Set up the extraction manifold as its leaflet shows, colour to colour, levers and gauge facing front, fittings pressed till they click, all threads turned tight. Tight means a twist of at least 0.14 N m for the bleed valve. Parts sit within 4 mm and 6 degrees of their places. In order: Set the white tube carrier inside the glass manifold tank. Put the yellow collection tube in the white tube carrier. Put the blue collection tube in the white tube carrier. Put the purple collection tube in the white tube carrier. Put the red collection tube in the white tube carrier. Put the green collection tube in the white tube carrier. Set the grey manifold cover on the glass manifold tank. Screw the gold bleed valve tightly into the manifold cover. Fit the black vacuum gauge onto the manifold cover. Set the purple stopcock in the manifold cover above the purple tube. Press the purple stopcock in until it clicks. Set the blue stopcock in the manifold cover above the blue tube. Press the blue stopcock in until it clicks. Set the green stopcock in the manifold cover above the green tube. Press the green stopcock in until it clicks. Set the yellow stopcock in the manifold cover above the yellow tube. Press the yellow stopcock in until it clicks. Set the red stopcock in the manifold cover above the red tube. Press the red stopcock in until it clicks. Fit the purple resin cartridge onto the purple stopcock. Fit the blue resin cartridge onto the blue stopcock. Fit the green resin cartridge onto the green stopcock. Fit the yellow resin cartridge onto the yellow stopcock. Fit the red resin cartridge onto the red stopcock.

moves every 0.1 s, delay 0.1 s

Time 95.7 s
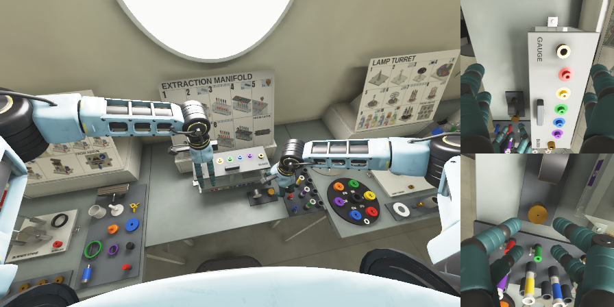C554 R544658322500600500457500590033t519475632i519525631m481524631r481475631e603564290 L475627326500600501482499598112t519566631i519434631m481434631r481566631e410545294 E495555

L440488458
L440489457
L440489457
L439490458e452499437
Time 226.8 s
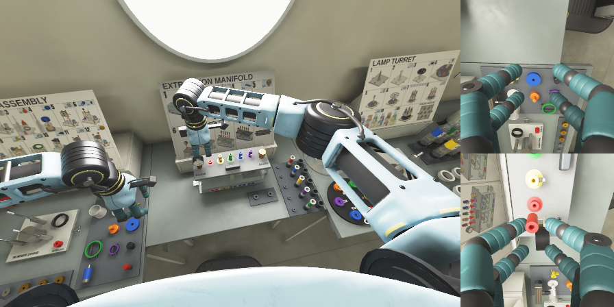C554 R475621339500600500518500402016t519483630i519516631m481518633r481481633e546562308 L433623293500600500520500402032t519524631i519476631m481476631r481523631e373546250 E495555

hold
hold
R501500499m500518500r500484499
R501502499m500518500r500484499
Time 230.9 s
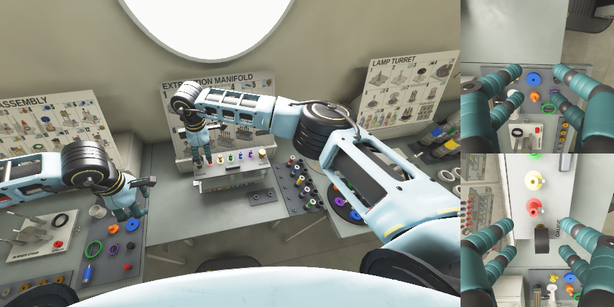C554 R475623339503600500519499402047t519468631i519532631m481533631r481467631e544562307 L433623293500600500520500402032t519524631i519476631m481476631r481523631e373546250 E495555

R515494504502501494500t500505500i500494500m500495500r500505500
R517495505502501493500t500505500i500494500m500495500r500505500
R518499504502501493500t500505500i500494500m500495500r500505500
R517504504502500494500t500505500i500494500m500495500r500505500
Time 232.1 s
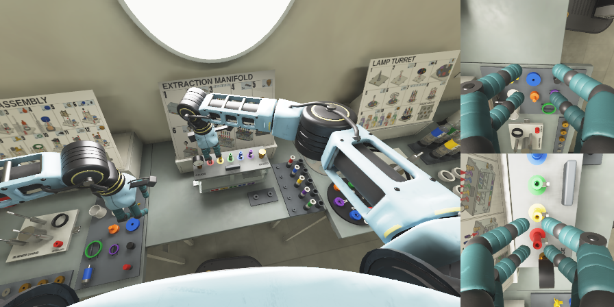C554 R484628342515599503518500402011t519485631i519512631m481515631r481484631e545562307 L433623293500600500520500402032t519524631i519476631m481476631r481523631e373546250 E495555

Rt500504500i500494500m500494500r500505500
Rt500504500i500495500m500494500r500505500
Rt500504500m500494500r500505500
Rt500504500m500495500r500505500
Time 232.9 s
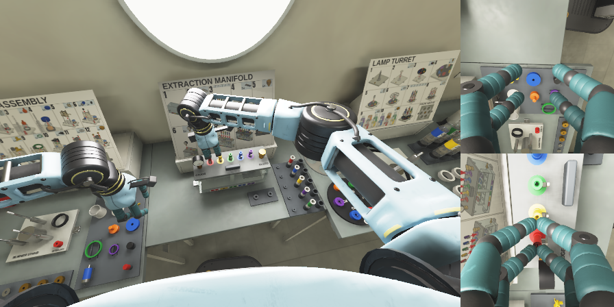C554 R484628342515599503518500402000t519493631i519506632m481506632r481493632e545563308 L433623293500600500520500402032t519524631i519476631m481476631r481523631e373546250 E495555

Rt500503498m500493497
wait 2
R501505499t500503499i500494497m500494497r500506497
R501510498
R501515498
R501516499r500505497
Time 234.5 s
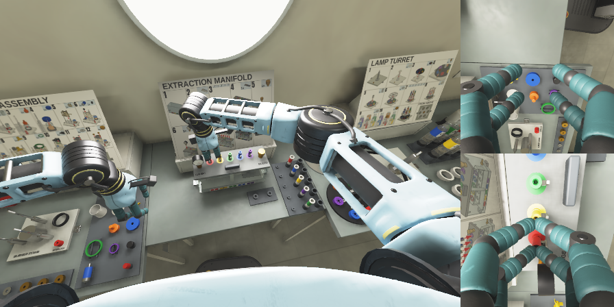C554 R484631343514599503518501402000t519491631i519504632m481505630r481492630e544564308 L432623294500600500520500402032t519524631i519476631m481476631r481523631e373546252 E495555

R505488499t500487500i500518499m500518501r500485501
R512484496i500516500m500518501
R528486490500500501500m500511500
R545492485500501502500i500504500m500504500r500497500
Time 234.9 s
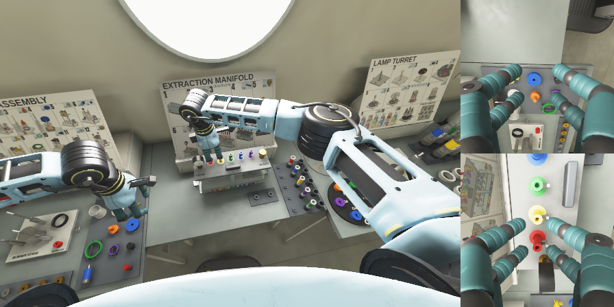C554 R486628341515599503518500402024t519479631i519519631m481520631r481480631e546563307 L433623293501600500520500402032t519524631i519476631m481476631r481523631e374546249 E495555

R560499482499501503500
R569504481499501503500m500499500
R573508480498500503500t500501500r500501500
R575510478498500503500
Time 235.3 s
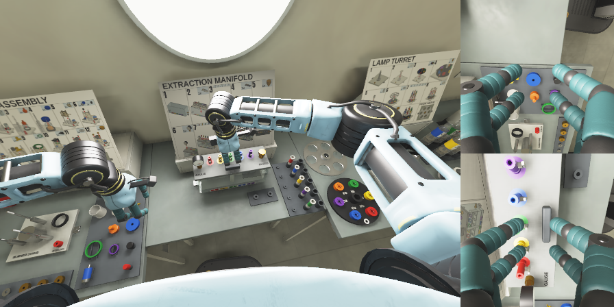C554 R503627337512599503518501402027t519478631i519522631m481522631r481478631e564562308 L433623293500600500520500402032t519524631i519476631m481476631r481523631e373546250 E495555

R575511477498500503500i500499500m500499500
R575512477499501503500m500499500r500501500
R575513478499501504500
R575515478
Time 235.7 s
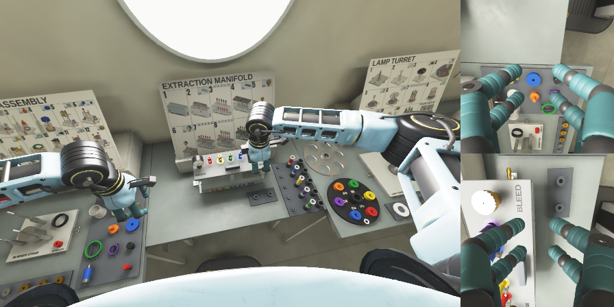C554 R525631330508600502517501402026t519479631i519521631m481521631r481479631e588563301 L432623293500600500520500402032t519524631i519476631m481476631r481523631e373546250 E495555

R574517478498500503500
R573518478498500503500
R572520479498500504500
R569522480499501503500
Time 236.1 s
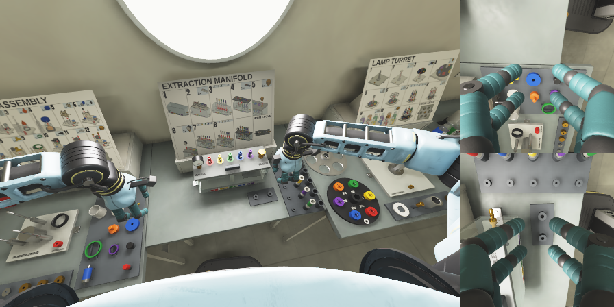C554 R548636323504600501517500402025t519479631i519521631m481521631r481479631e607562286 L432623293500600500520500402032t519524631i519476631m481476631r481523631e373546250 E495555

R560524482499501503500
R548525485
R530523491500500501500
R516520495
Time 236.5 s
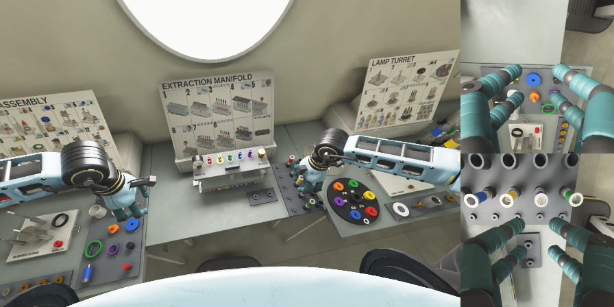C554 R566644319500600500517500401025t519479631i519521631m481521631r481479631e617559272 L432623294500600500520500402032t519524631i519476631m481476631r481523631e372546250 E495555

hold
hold
R500502499
hold
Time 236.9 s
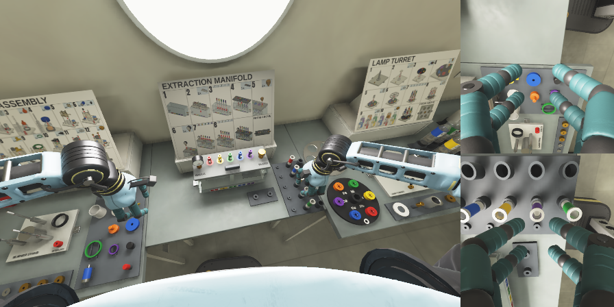C554 R569648318500600500517500401025t519479631i519521631m481521631r481479631e618560269 L432623293500600500520500402032t519524631i519476631m481476631r481523631e373546250 E495555

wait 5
R499500499
hold
hold
R499499499
hold
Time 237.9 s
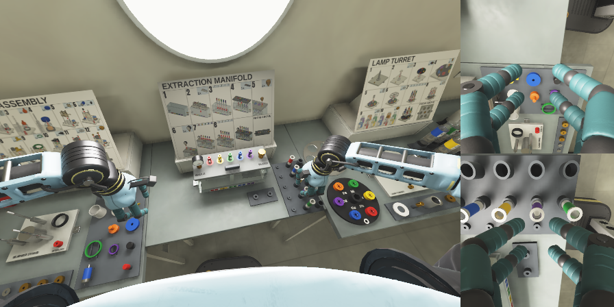C554 R568648318500600500517500401025t519479631i519521631m481521631r481479631e618560270 L432623293500600500520500402032t519524631i519476631m481476631r481523631e373546250 E495555

hold
R500506499
R500512499
R501520499
R501523499e494506509
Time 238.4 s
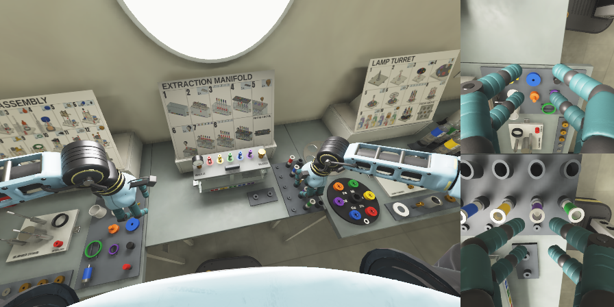C554 R568650318500600500517500401025t519479631i519521631m481521631r481479631e618561270 L432623293500600500520500402032t519524631i519476631m481476631r481523631e373546250 E495555

R501522499
R500517499
R500510499
hold
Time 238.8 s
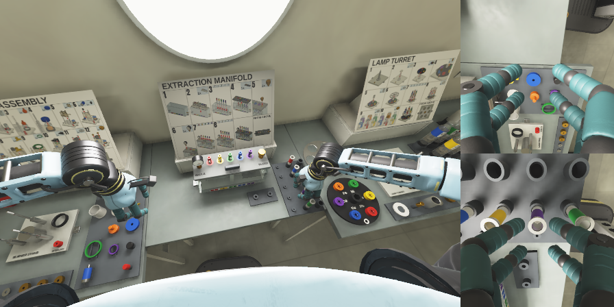C554 R568657318500600500517500401025t519479631i519521631m481521631r481479631e616562272 L432623293500600500520500402032t519524631i519476631m481476631r481523631e373546250 E495555

hold
hold
hold
Rt500511500i500489500m500489500r500510500
Rt500507498i500488496m500489497r500511497
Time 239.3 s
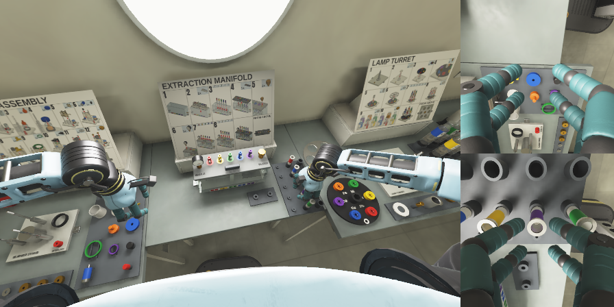C554 R568658318500600500517500401025t519479631i519520631m481521631r481480631e616563273 L432623293500600500520500402032t519524631i519476631m481476631r481523631e373546250 E495555

Rt500503500i500496500m500497500r500504500
Rt500499500m500496500r500504500
Rt500498501m500498501
Rm500497501
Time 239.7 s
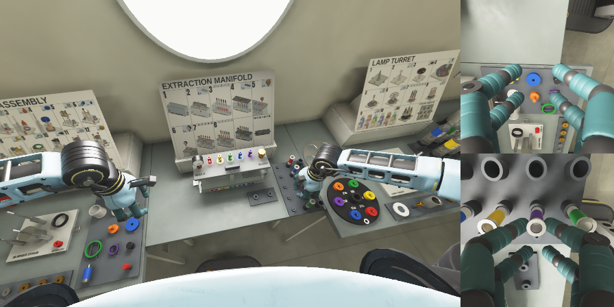C554 R568658318500600500517500401014t519484631i519515631m481513630r481488631e616563273 L432623293500600500520500402032t519524631i519476631m481476631r481523631e373546250 E495555

Rt500508497i500486494m500489495r500511495
Rt500521490i500469483m500473484r500527484
Rt500501500i500499500m500500501r500499500
Rt500511496i500483493m500486494r500513494
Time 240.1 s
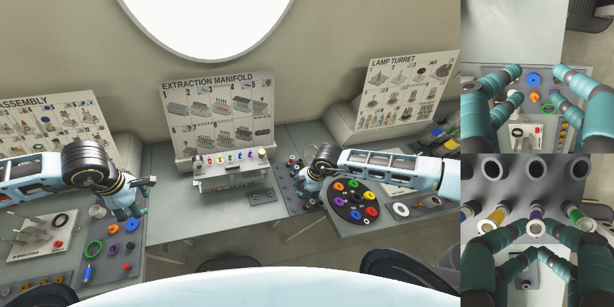C554 R568658318500600500517500401008t519486630i519511630m481506628r481495628e616563273 L432623293500600500520500402032t519524631i519476631m481476631r481523631e373546250 E495555

Rt500522489i500468479m500472481r500528481
Rt500529482i500459468m500464469r500536470
Rt500527483i500461469m500465470r500535471
Rt500527484m500465471r500534472
Ri500460469
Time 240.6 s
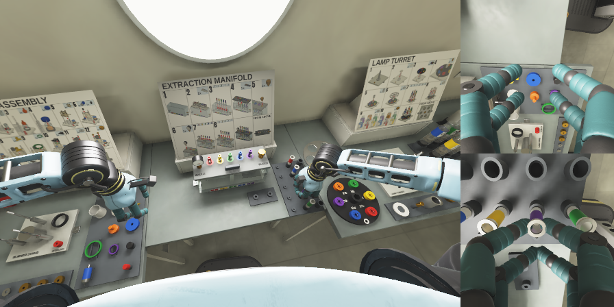C554 R568658318500600500517500401007t519488629i519511630m481505629r481495628e616563273 L432623293500600500520500402032t519524631i519476631m481476631r481523631e373546250 E495555

Ri500460468m500465470r500535471
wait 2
R501492500
R500482500
R497470501
R491461503
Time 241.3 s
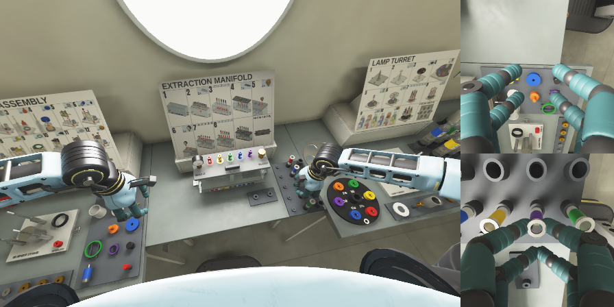C554 R568656318500600500517500401007t519488629i519511630m481505629r481496628e616562272 L432623293500600500520500402032t519524631i519476631m481476631r481523631e373546250 E495555

R481454509
R470450515
R461450521
R454452523
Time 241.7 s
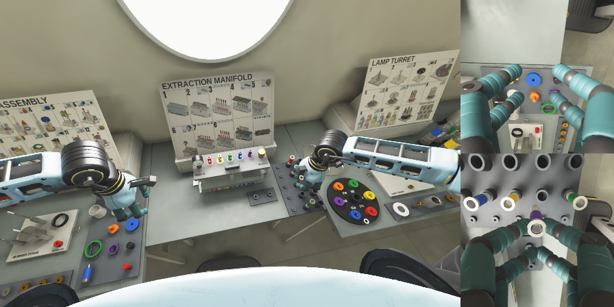C554 R564643321500600500517500401007t519488629i519511630m481505629r481496628e617559273 L432623294500600500520500402032t519524631i519476631m481476631r481523631e372546250 E495555

R450456525
R448458526500499500500e467494543
R446460527
R445462528
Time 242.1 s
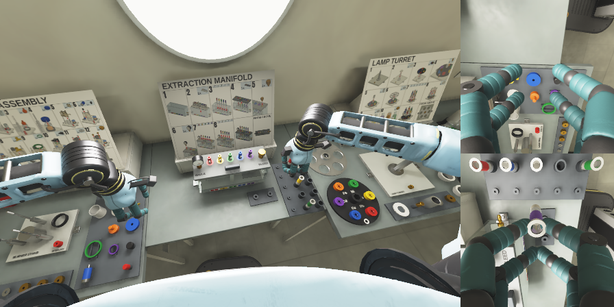C554 R549629328500600500517500401007t519488629i519511630m481505629r481496628e610559284 L432623293500600500520500402032t519524631i519476631m481476631r481523631e373546250 E495555

R444465528
R443468529
R443472529
R445477527
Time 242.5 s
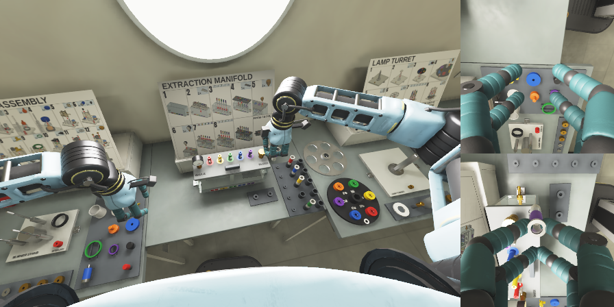C554 R532617338501600500517500402007t519488629i519511630m481505629r481496628e597556297 L432623293500600500520500402032t519524631i519476631m481476631r481523631e373546250 E495555

R454487523
R465496517
R479504510501499501500
R490509505
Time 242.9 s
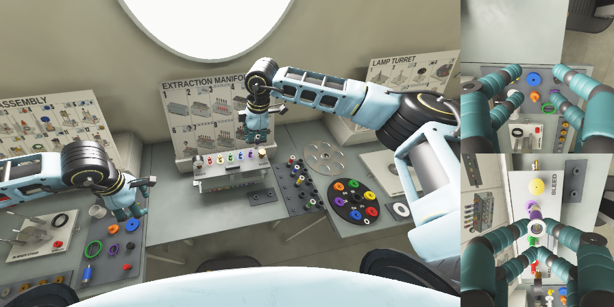C554 R517612346501600499517499402007t519488629i519511630m481505629r481496628e582555305 L432623293500600500520500402032t519524631i519476631m481476631r481523631e373546250 E495555

hold
R500505500
hold
hold
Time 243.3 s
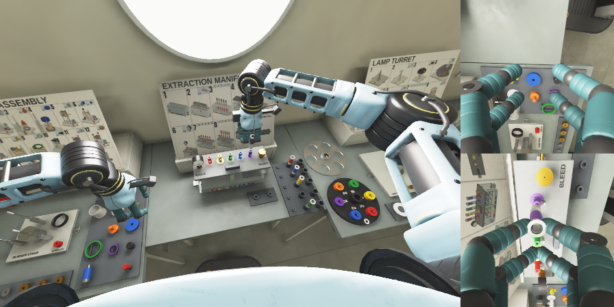C554 R514614347500600500518500402007t519488629i519511630m481505629r481496628e579556306 L432623293500600500520500402032t519524631i519476631m481476631r481523631e373546250 E495555

hold
hold
hold
Rt500526485i500459467
R502500498
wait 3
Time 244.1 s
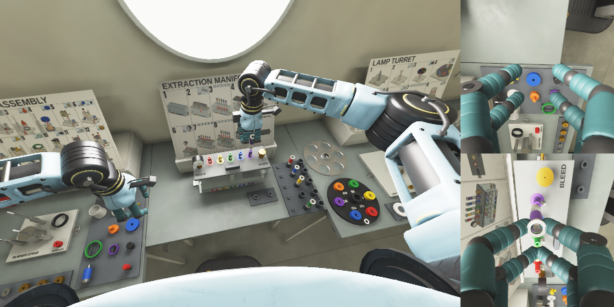C554 R514615347500600500518500402007t519488629i519511630m481505629r481496628e579556306 L432623293500600500520500402032t519524631i519476631m481476631r481523631e373546250 E495555

R501503499498500500500
R501505499497500500500
R501507499
R501507499
hold
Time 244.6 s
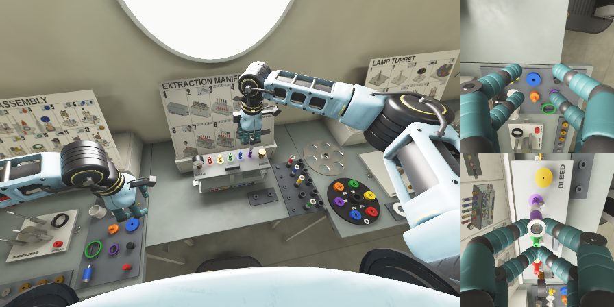C554 R514616347500600498518498402007t519488629i519511630m481505629r481496628e578557306 L432623293500600500520500402032t519524631i519476631m481476631r481523631e373546250 E495555

hold
R501501499
hold
hold
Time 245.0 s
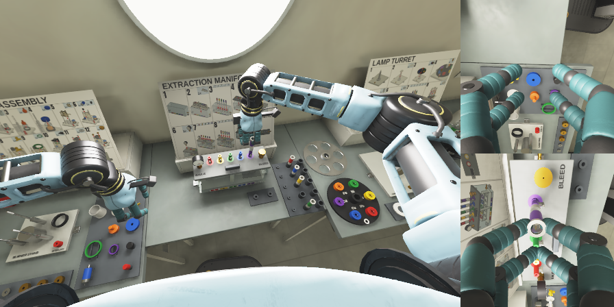C554 R514617347500600498518498402007t519488629i519511630m481505629r481496628e578557306 L432623293500600500520500402032t519524631i519476631m481476631r481523631e373546250 E495555

R501506499
R501510499
R501510499
hold
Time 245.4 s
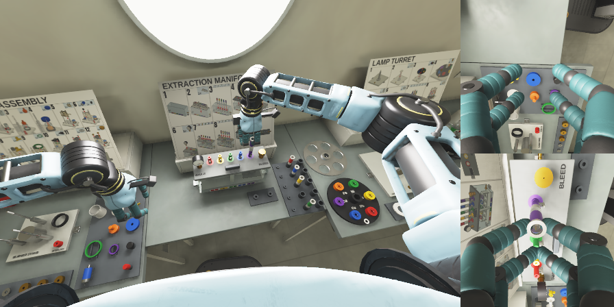C554 R514618347500600498518498402007t519488629i519511630m481505629r481496628e578558306 L432623293500600500520500402032t519524631i519476631m481476631r481523631e373546250 E495555

R502505500
R502501500
hold
R502501500
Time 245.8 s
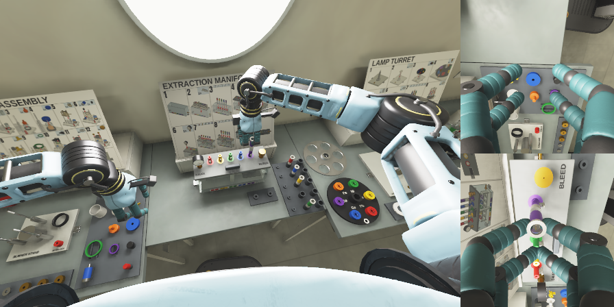C554 R514618348501600498518498402007t519488629i519511630m481505629r481496628e578558307 L432623294500600500520500402032t519524631i519476631m481476631r481523631e373546251 E495555

hold
hold
R501501499t500520490i500466477m500471479r500528480
Rt500507497i500487494m500489494r500511494
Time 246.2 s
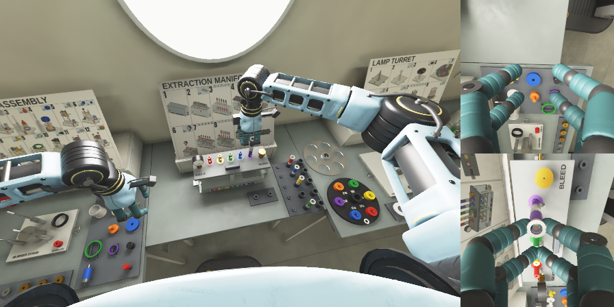C554 R514618348500600498518498402007t519488629i519511630m481505629r481496628e578558306 L432623293500600500520500402032t519524631i519476631m481476631r481523631e373546250 E495555

Rt500499500i500501500m500501500r500499500
R501499499t500497500i500503500m500503500r500497500
R501491499t500496500i500505500m500504500r500495500
R502482499t500493501i500507500m500510501r500490501
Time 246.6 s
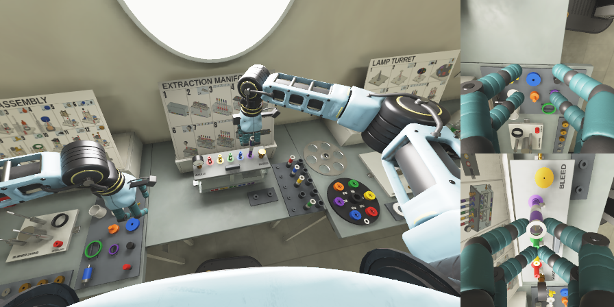C554 R514618347500600498518498402013t519484630i519514630m481508629r481493629e578558306 L432623293500600500520500402032t519524631i519476631m481476631r481523631e373546250 E495555

R508476498t500494501m500511501r500489502
R516476497t500498501r500491502
R533484495i500502501m500506501
R549493494500501500500r500497501
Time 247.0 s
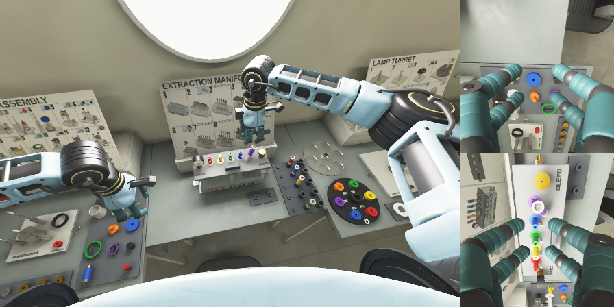C554 R517611347500600498518498402024t519479631i519520630m481518630r481482630e580555306 L432623293500600500520500402032t519524631i519476631m481476631r481523631e373546250 E495555

R562504493
R569514493501501500500r500498500
R570523492
R568531492r500499500
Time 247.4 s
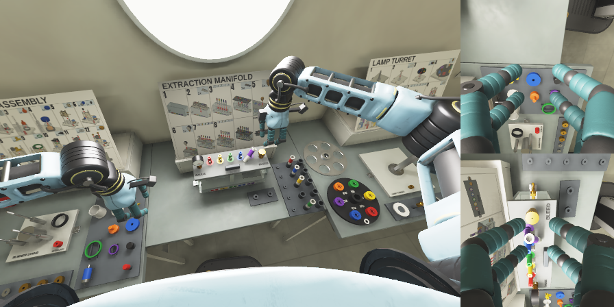C554 R535613345499600499517499402024t519480631i519521631m481520631r481480631e593555299 L432623293500600500520500402032t519524631i519476631m481476631r481523631e373546250 E495555

R563538492e535507469
R558546493e528508472
R550553494501501499500e520509478
R542558494
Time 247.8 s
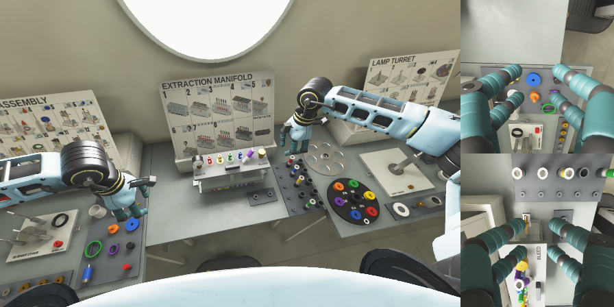C554 R552623344499600499517499402024t519480631i519521631m481520631r481479631e605557289 L432623293500600500520500402032t519524631i519476631m481476631r481523631e373546250 E495555

R530558495
R519553496
R510541497
R505529498
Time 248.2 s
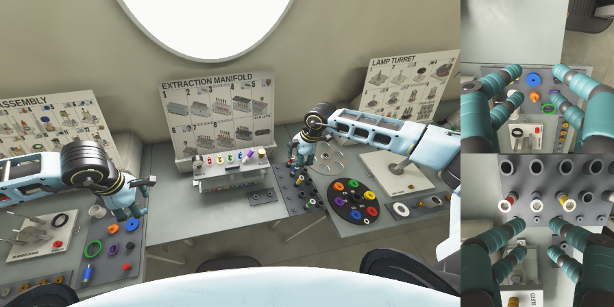C554 R563642342500600499516499401024t519480631i519520631m481520631r481479631e608561285 L432622293500600500520500402032t519524631i519476631m481476631r481523631e372546250 E495555

R502516499
hold
hold
hold
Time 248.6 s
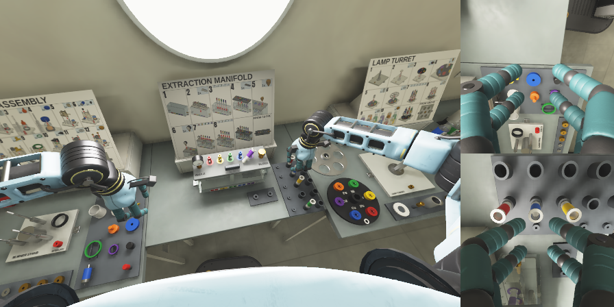C554 R564648342500600499516499401024t519480631i519520631m481520631r481479631e607564285 L432622293500600500520500402032t519524631i519476631m481476631r481523631e373546250 E495555

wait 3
R499499499
hold
hold
R499505500
R499512500
R500519500
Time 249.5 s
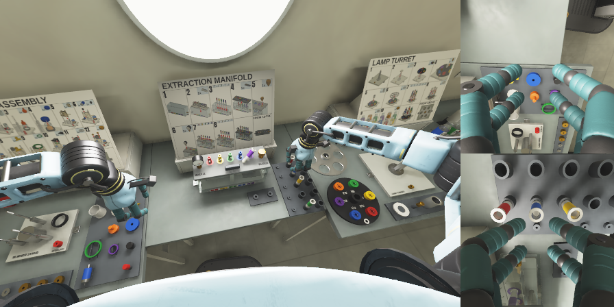C554 R564649342500600500516500401024t519480631i519520631m481520631r481479631e607564286 L432622293500600500520500402032t519524631i519476631m481476631r481523631e373546250 E495555

R500523499
R500522499
R500517499
hold
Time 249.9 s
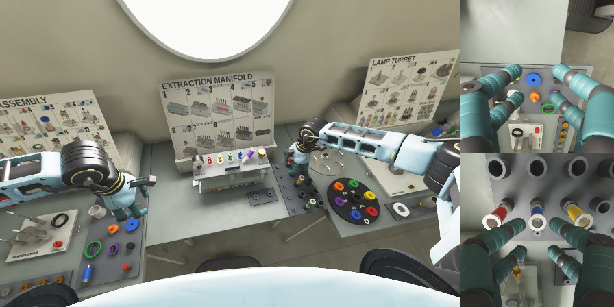C554 R564656343500600499516499401024t519480631i519520631m481520631r481479631e605567287 L432622293500600500520500402032t519524631i519476631m481476631r481523631e373546250 E495555

R500505499
hold
hold
hold
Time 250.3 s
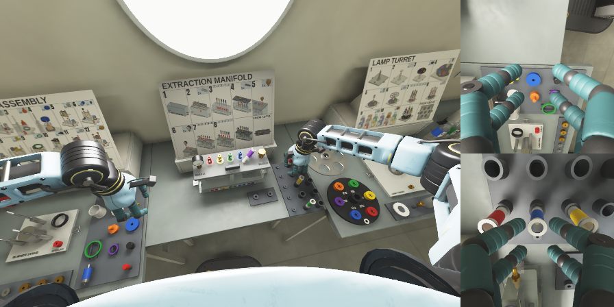C554 R564658343500600500516500401024t519480631i519520631m481520631r481479631e604568287 L432622293500600500520500402032t519524631i519476631m481476631r481523631e373546250 E495555

hold
Rt500510500i500494500m500490500r500510500
R501499499
Rt500505500i500494500m500495500r500505500
Rt500503500i500494500m500496500r500504500
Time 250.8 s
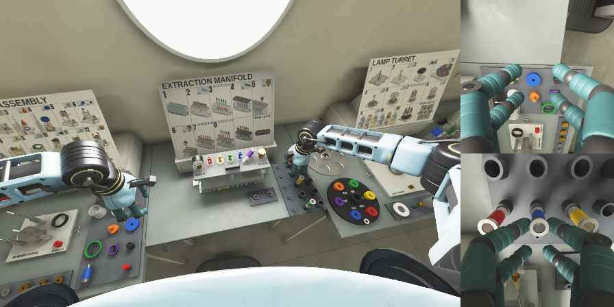C554 R564658343500600500516500401012t519488631i519516632m481513631r481487631e604568287 L432622293500600500520500402032t519524631i519476631m481476631r481523631e373546250 E495555

Rt500505498i500490496m500492497r500508497
Rt500517492i500475487m500476487r500524487
Rt500525485i500464476m500467477r500533477
Rt500522487i500468480m500475482r500526482
